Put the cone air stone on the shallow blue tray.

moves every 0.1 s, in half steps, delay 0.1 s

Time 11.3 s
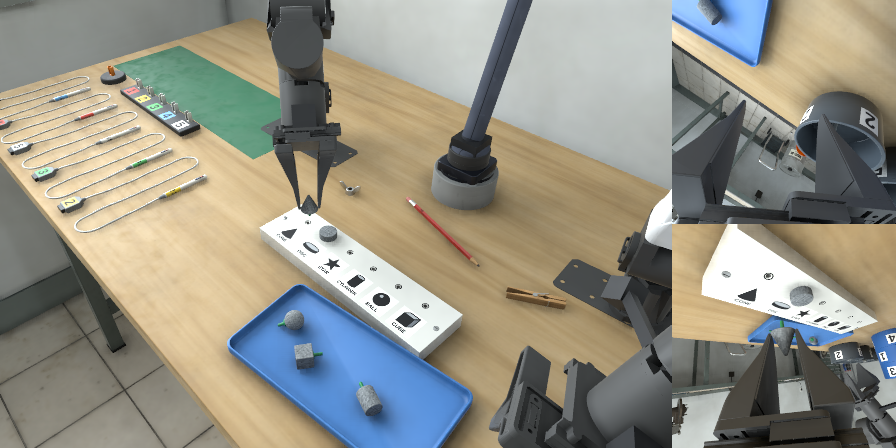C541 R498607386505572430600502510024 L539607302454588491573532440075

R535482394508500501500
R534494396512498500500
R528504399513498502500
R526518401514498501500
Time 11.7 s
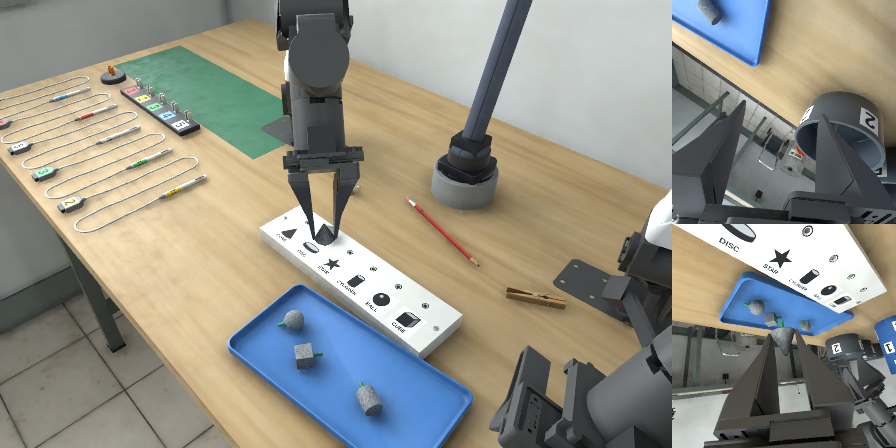C541 R503603367507573432599501511024 L539607302454588491573532440075

R529530405516498501500
R527544424516498501500
R524554443513498502500
R514554465510500500500
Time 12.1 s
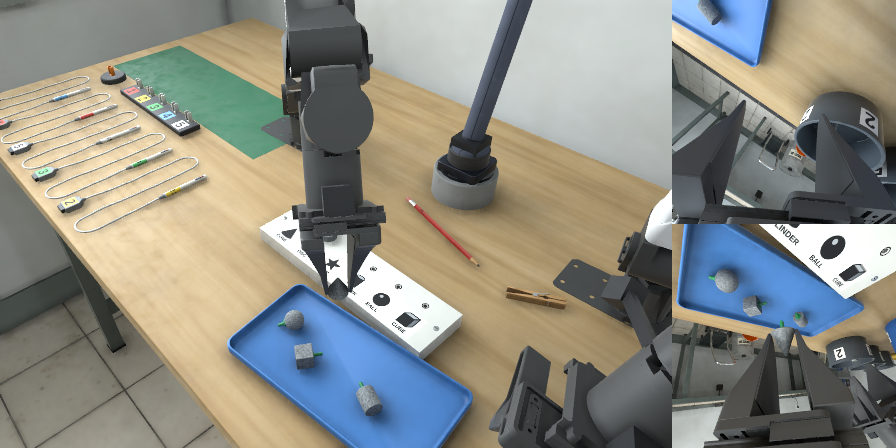C541 R508608347507579439599501514024 L539607302454588491573532440075

R509548482
R506530491
hold
hold
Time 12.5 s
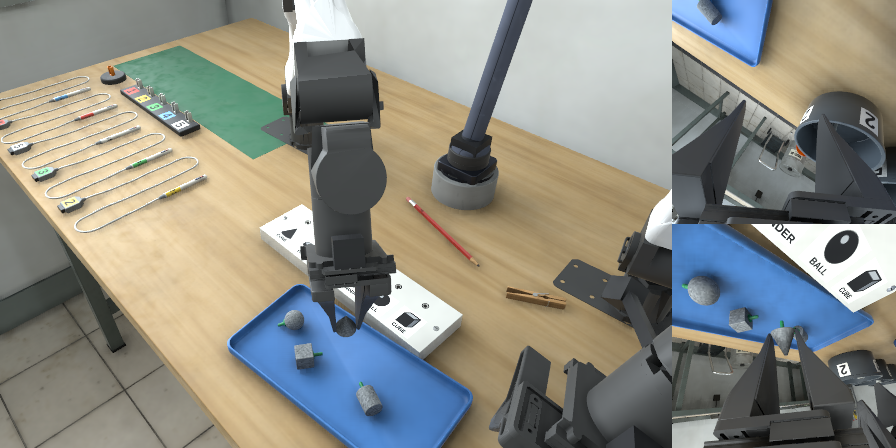C541 R509616344507581442599501513024 L539607302454588491573532440075

hold
R507520493
R509536492
R509544494
R510542498
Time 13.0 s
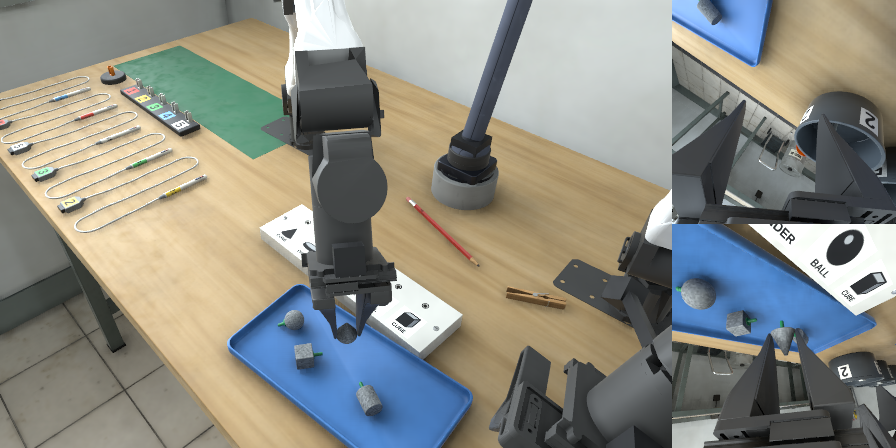C541 R509619342507580441599501513024 L539607302454588491573532440075

R508536501
R506532501
R504526501
R504522497
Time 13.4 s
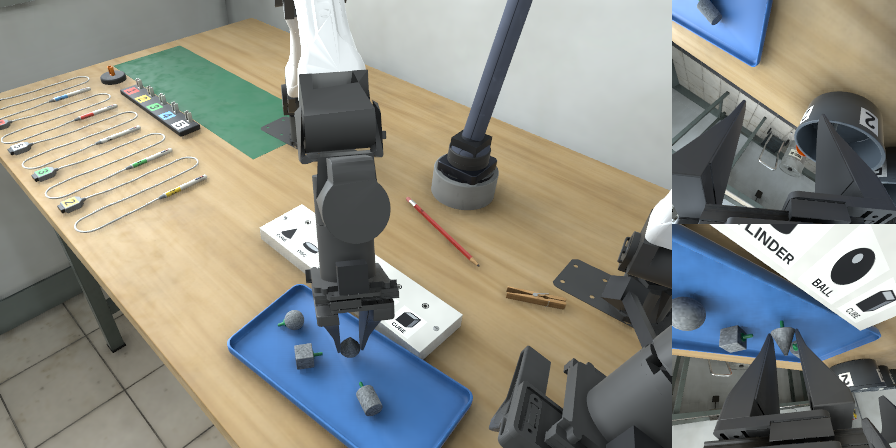C541 R510622342508580441599501513024 L539607302454588491573532440075

R503524495
R505526493
hold
hold
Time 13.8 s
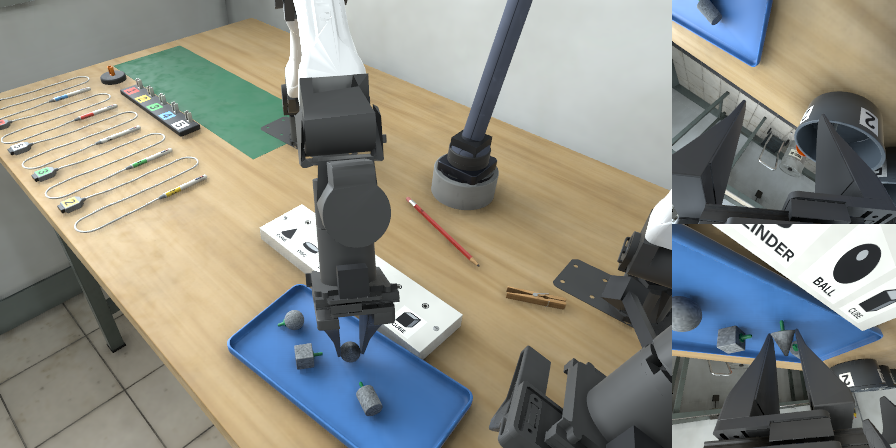C541 R510623341508580440599501513024 L539607302454588491573532440075

hold
R504522501504500501514
hold
hold
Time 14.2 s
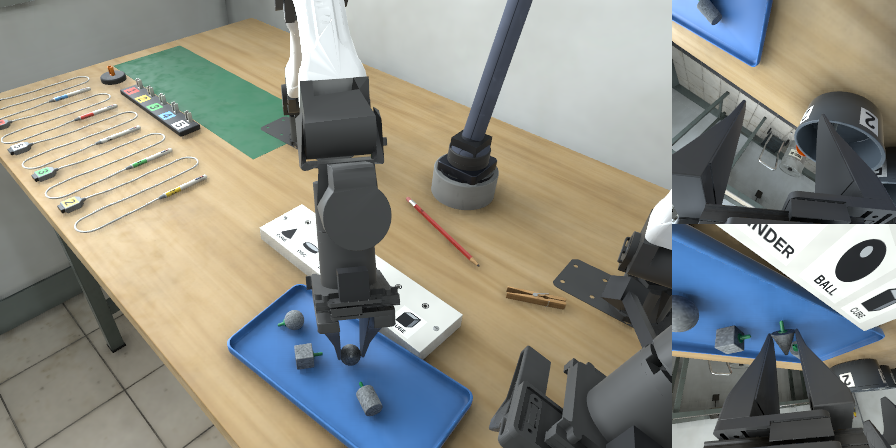C541 R510624340507580440599501513038 L539607302454588491573532440075

hold
R502510502
R503496504
R503476507500500500500
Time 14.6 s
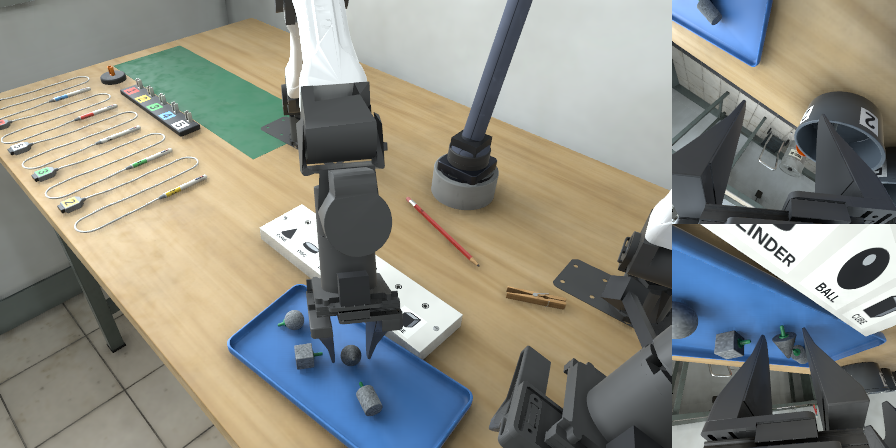C541 R510624341507580441599501513038 L539607302454588491573532440075

R499446516494500499500
R498416521487500496500
R495396529483500495500
R496400533483498495500
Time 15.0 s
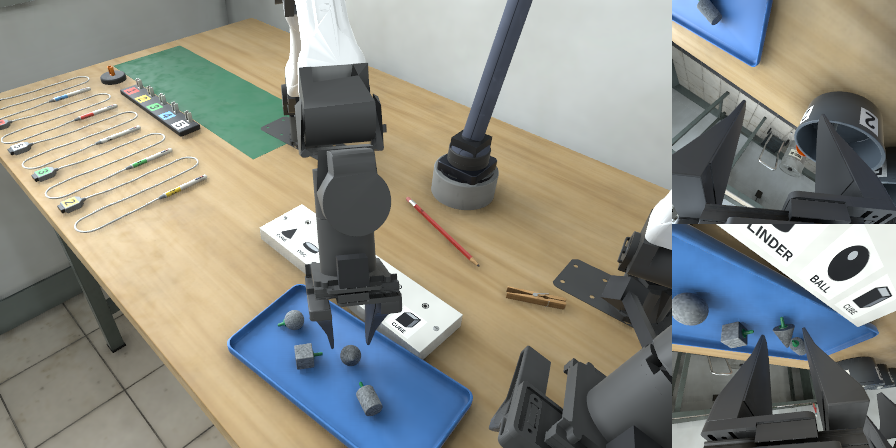C541 R510618343507579439599501513038 L539607302454588491573532440075

R495422538489498498500
R496448535496500499500
R495474525
R495490515
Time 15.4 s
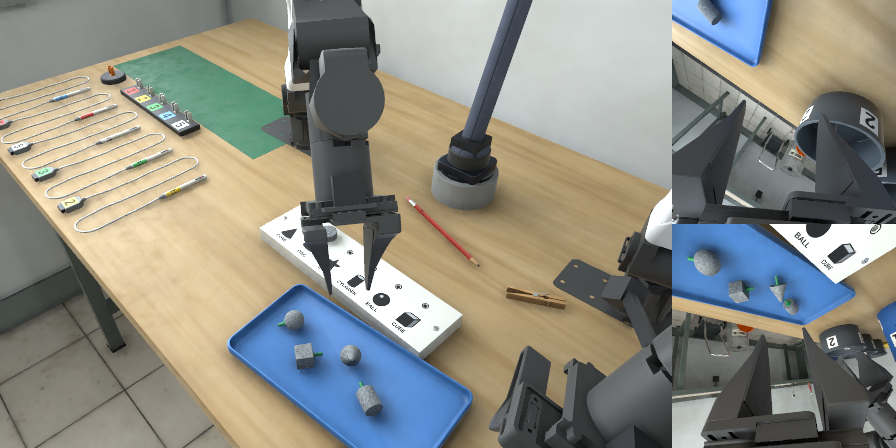C541 R509601349509573432599500514038 L539607302454588491573532440075

hold
hold
hold
hold
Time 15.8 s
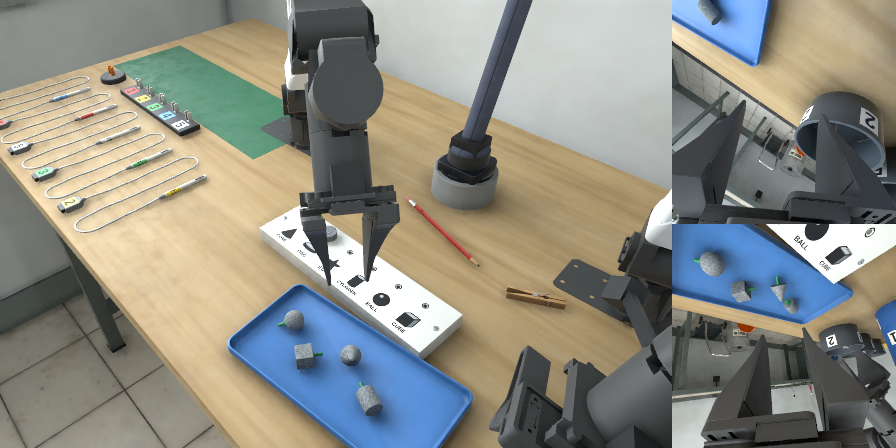C541 R509601349509573433599500513038 L539607302454588491573532440075

hold
hold
hold
hold
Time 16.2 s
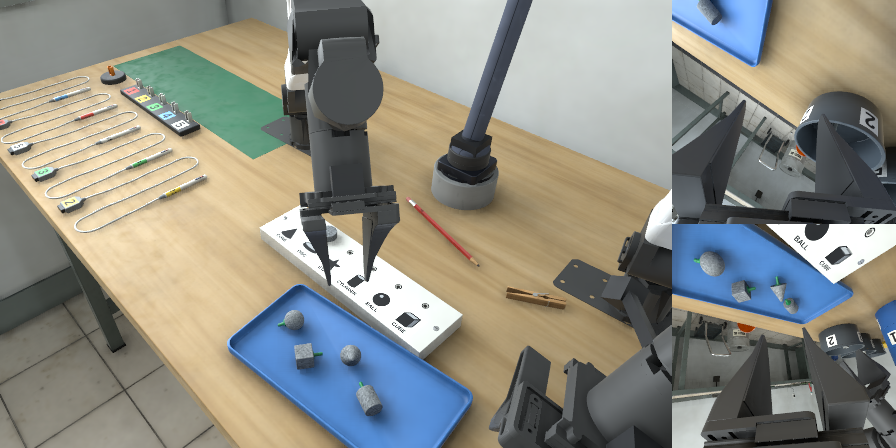C541 R509601349509573433599500513038 L539607302454588491573532440075

done
